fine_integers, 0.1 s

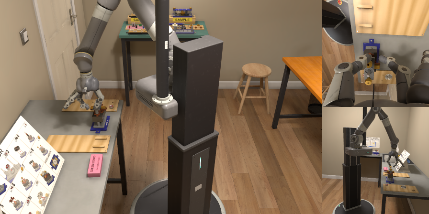R 342 328 981, 0 0 -100, 59 81 0, 20, tips 0 -24 176, 30 124 157, 0 20 178, -30 125 157. Base. Camera -1010 835 1863, 69 -49 -54, -58 -82 -1
34226,32835,98119,-9785,-29842,56,2045,0,-2358,17579,3034,12443,15703,0,2017,17807,-3034,12475,15662,0,0,0

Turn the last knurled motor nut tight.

34446,32805,98191,-9745,-29872,-12,1416,0,-1792,17425,3034,12446,15698,0,1986,17763,-3034,12434,15737,0,0,0
